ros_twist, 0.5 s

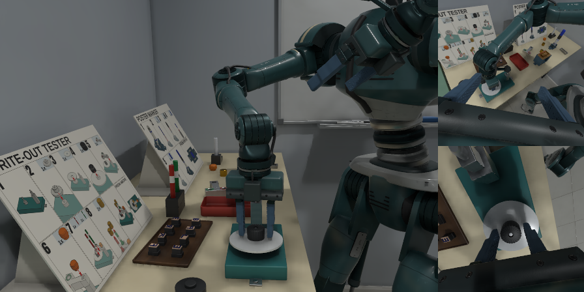R 440 44 75, -1 0 -100, -78 62 1, 47. L 321 133 370, 24 -76 -61, -97 -25 -6, 110. Base. Camera 804 661 402, -41 -89 -20, -90 43 -3

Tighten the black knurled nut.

right_twist: {linear: {x: 0.000, y: 0.000, z: 0.000}, angular: {x: 0.00, y: 0.00, z: 0.00}}
right_gripper: {position: 0.000}
left_twist: {linear: {x: 0.000, y: 0.000, z: 0.000}, angular: {x: 0.00, y: 0.00, z: 0.00}}
left_gripper: {position: 0.110}
cmd_vel: {linear: {x: 0.000, y: 0.000}, angular: {z: 0.000}}
